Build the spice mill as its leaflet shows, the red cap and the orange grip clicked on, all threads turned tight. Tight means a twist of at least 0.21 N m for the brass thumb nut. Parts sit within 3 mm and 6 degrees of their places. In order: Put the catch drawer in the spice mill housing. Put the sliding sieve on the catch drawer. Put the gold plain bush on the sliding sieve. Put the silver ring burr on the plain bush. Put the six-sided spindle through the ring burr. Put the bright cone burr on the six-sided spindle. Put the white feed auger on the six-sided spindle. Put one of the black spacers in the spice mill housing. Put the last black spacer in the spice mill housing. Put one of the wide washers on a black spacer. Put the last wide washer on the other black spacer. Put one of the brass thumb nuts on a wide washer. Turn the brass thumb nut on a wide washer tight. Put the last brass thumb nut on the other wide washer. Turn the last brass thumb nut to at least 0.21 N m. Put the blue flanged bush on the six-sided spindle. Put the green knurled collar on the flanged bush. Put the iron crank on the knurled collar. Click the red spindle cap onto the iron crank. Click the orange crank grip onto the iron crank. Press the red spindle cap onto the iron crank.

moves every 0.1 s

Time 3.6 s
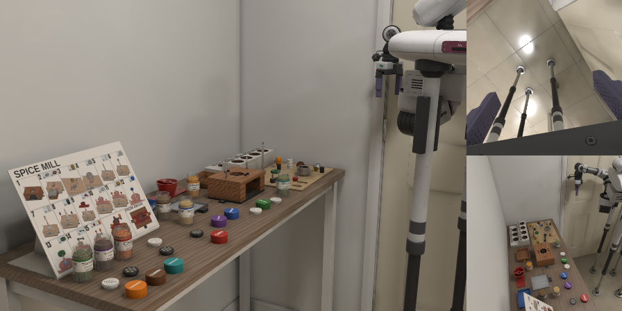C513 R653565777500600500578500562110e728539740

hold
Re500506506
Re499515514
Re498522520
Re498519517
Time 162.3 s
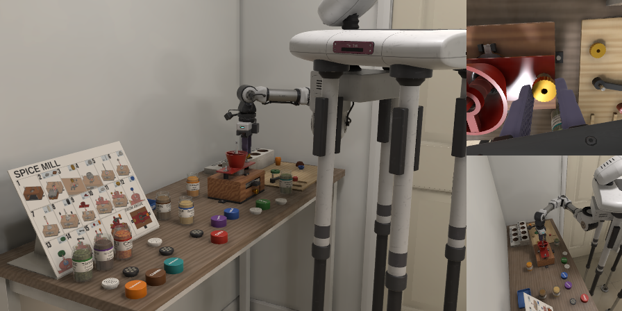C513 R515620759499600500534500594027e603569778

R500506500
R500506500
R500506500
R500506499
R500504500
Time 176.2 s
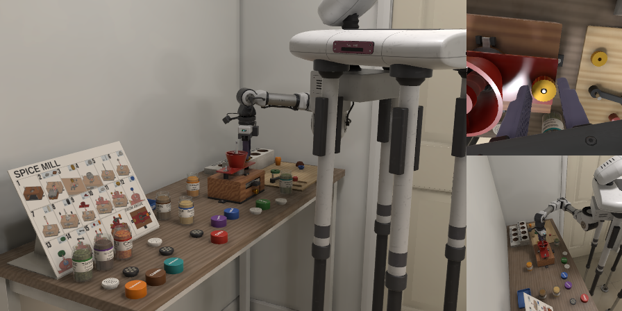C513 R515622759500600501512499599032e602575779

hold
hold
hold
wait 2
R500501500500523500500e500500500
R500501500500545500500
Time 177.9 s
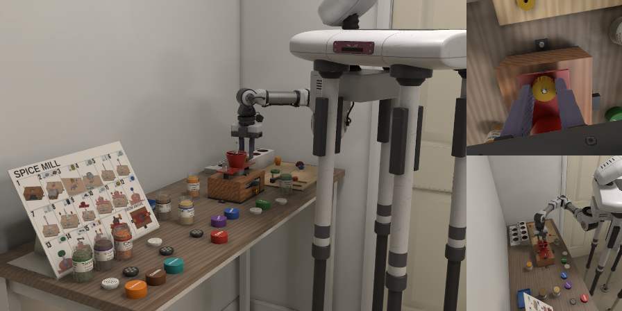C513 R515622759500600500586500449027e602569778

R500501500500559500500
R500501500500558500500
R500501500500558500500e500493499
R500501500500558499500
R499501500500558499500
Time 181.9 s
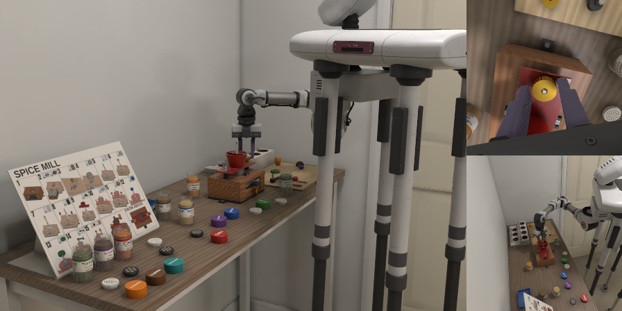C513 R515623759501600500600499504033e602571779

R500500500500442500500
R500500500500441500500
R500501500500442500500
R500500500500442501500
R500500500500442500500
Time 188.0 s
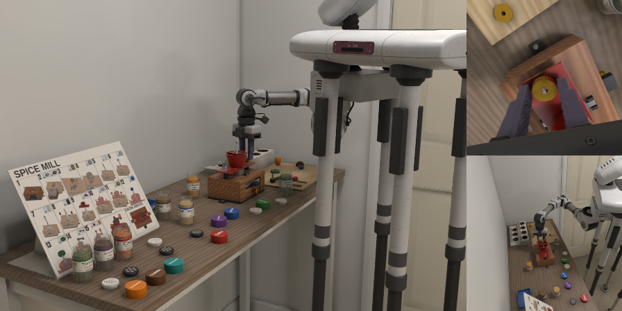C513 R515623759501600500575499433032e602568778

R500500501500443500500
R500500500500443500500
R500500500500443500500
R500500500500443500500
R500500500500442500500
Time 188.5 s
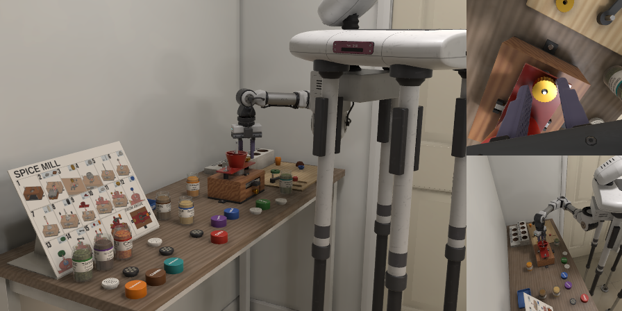C513 R515623759501600501597499526032e602571779

R500500500500442500500
R500501500500443500500
R500501500500447500468
R500500500500466500500
hold
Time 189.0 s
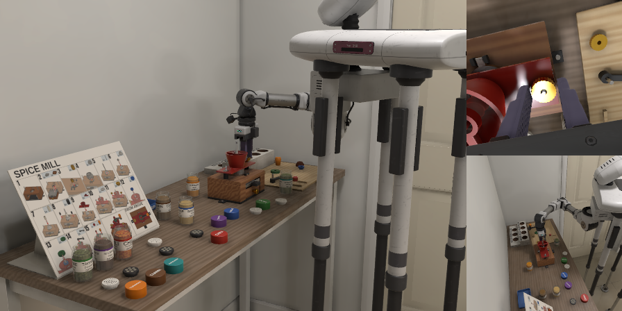C513 R515623759500600501549499587032e602574779

hold
hold
hold
hold
R500500501500522500500e500502501
R500500501500544500500
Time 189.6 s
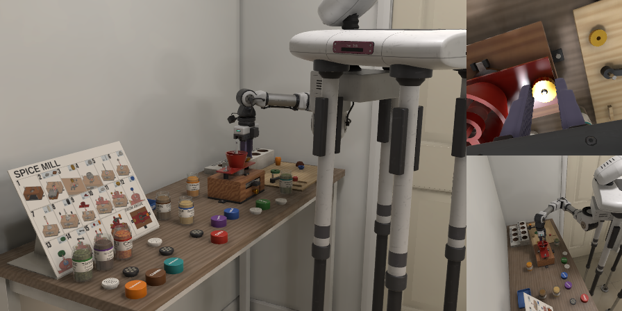C513 R515623759500600501564499577027e602574779

R500500500500557500500
R500500500500558500500
R500500500500558500500
R500500500500557500500
R500500500500557500500
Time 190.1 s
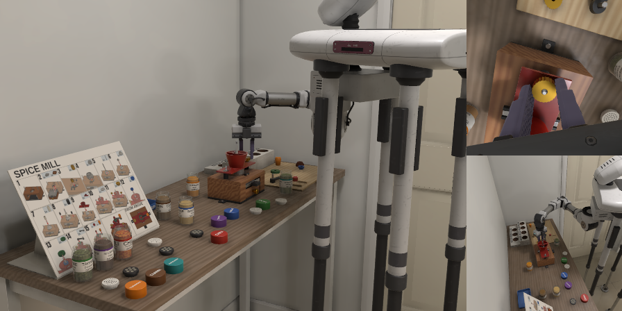C513 R515623759501600500599499488027e602571779

R500500500500557500500e500496500
R500500500500557500500
R500500500500557500500
R499500500500557500500
R499500500500557500500
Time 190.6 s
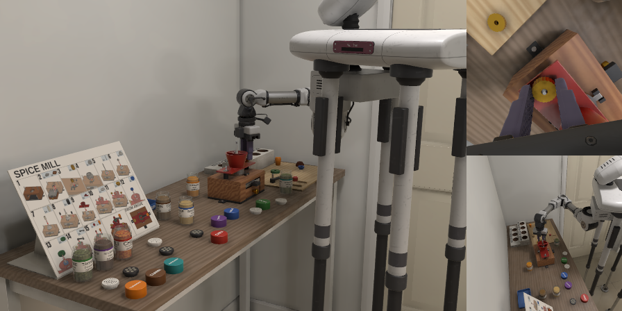C513 R515623759500600500545500411027e603568778

R499500500500557500500
R499500500500555500500
R499500500500546500500
R499500500500536500500e499496499
R499500501500530500500
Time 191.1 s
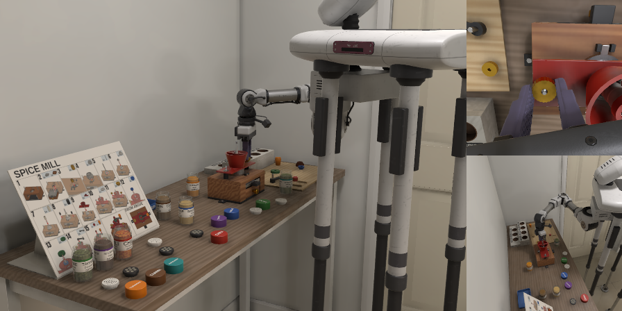C513 R515623759500600499467500405027e603563778

R499500501500528500500
R499500501500522500500
R500500500500515500500
R500500500500511500500
R500500500500510500500
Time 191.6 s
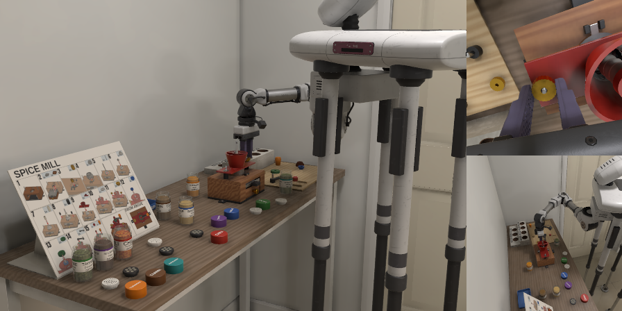C513 R515623759500600499440499420027e603562777

R500500500500510500500
R500500500500511500500
R500500500500516500500
R500500500500522500500
R500500500500521500500
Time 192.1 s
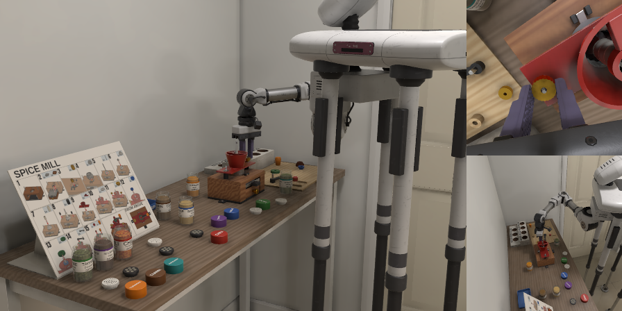C513 R515623759500600500421499438027e603560777

R500500500500492500500
hold
hold
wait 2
R500500500500499500510
R500500500500499500506
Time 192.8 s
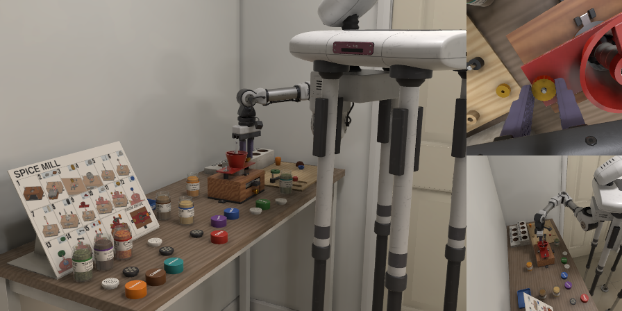C513 R515623759500600499428499430027e603560777

hold
hold
hold
hold
R500496500
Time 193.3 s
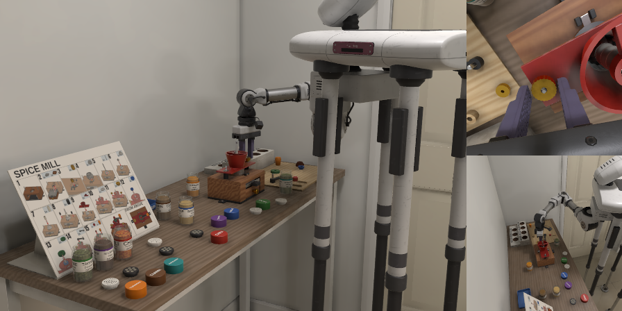C513 R515623759500600499429499430033e603560777

R500488500
R500478500
R500468500
R501467501500497500500
R502474504500491500500
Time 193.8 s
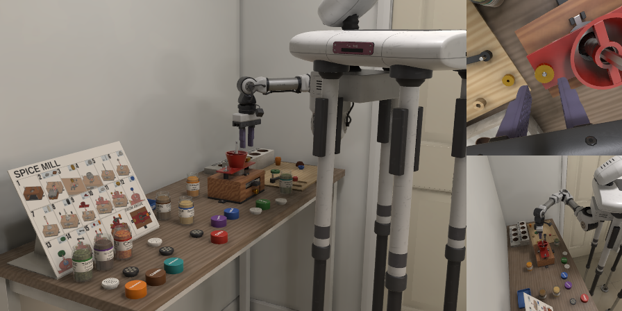C513 R515610759500600500431499428033e604555776

R504489509500483500500
R506504515500474500500
R508517519500466500510
R509524522500461500500
R510527524501458500500
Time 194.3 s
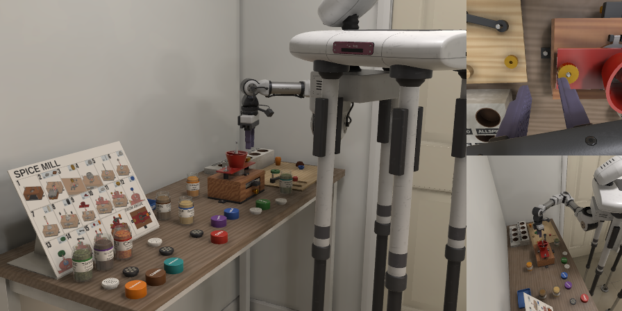C513 R518615768500600499477499403036e608561776

R510527525501456500500
R510531525501456500500
R510536524500456500500
R509541521500461501500
R507543517500468501500
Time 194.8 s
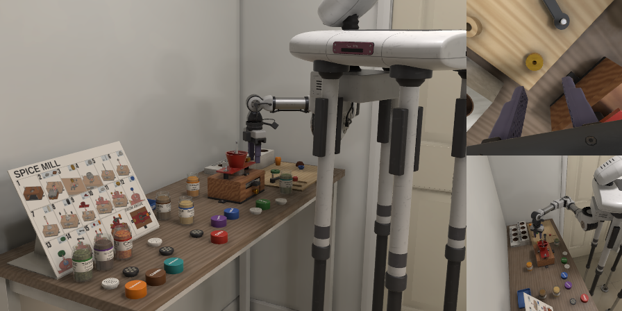C513 R523633779500600500547500412043e613574775

R505539513501476501500
R504529509501484500500
R502517505501491500500
R501507502500496500500e500507499
hold
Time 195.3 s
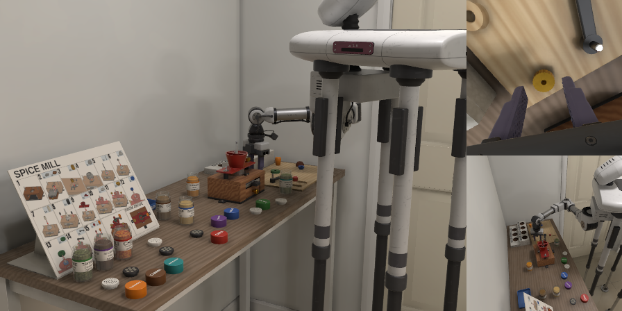C513 R525644782500600500564500424043e615580775

hold
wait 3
R500499500
R499498500
hold
hold
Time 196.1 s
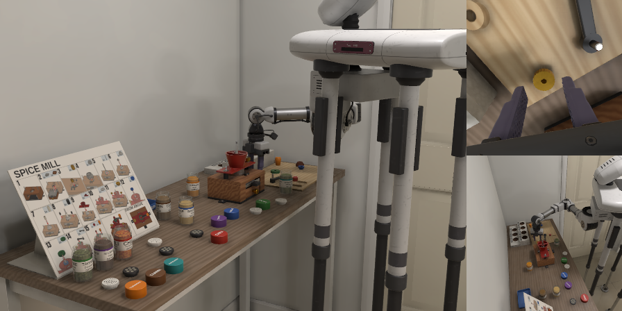C513 R525643782500600500564500423043e615581775

hold
R501507500
R501513500
R500515501
R499512501501500500460
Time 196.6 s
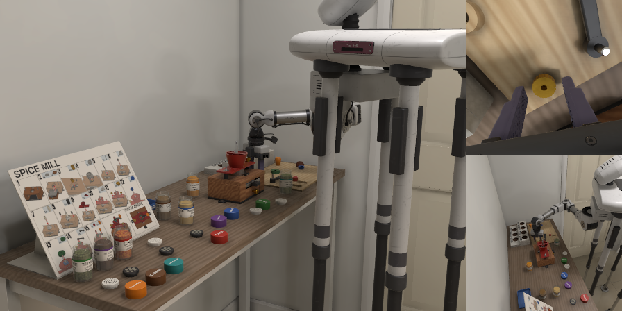C513 R525648783500600500564500423043e615582774

R500508500501500500460
R500504499500500500460
R500500500500500500461
hold
hold
R500499500
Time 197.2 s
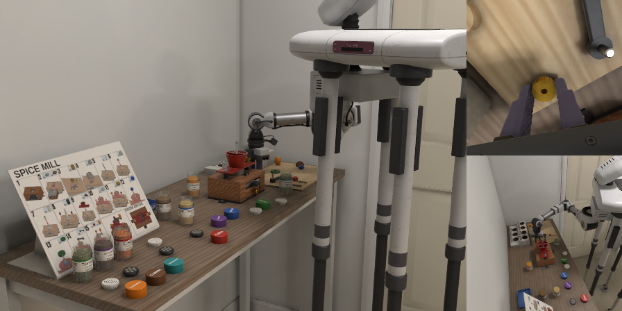C513 R525649783500600501564501423027e614583775

R500492500
R500483499500499500500
R498470496500497500500
R496460491500494500500
R492454484500489500500
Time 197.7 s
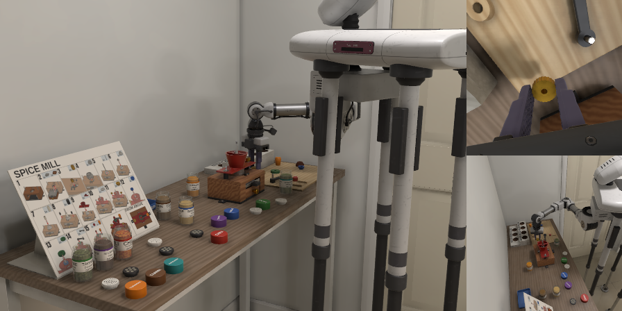C513 R524636780500600501569501427027e614577775

R489453477499484500500
R486454472499479500500
R484456469500477500500e480482505
R483459466500476499500
R482461464499475499500
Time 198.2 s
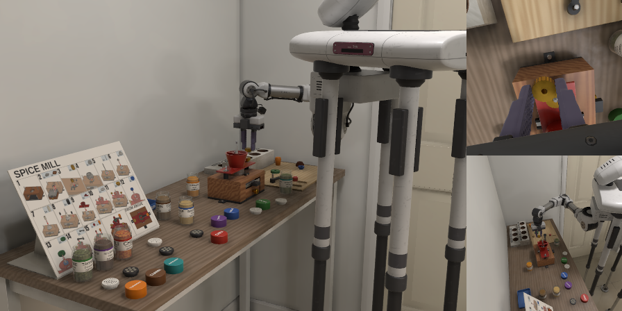C513 R516614765500600501591500458027e606567777

R481461464499474499500
R481463463500473500500e470471501
R481467461500472500500e470466498
R479472458500470500500e466474499
R477485455500467500500e458489501
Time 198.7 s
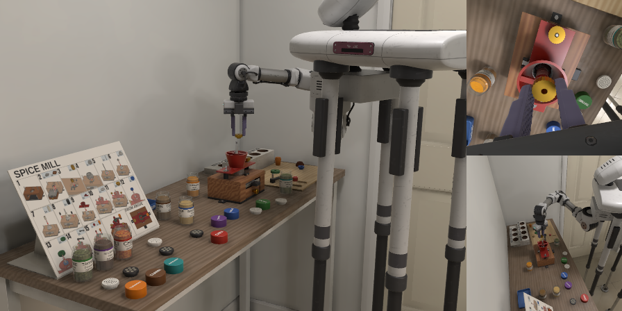C513 R506597745500600501600500506027e590553778

R476499454500466499500
R477516456500468499500
R480528460499472500500
R485538470499479500500
R490540480500486500500
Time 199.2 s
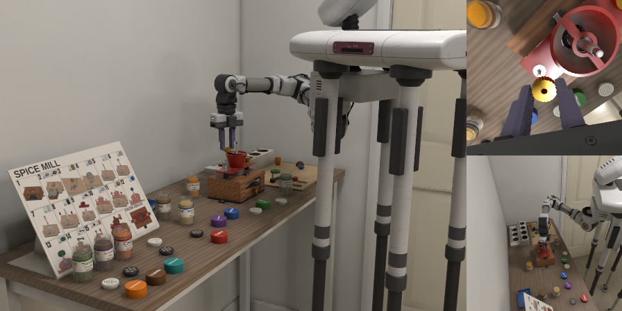C513 R496607727501600501587499550027e569557779

R495534490500493500500
R498524497500497501500
R500512500
hold
hold
R500500500
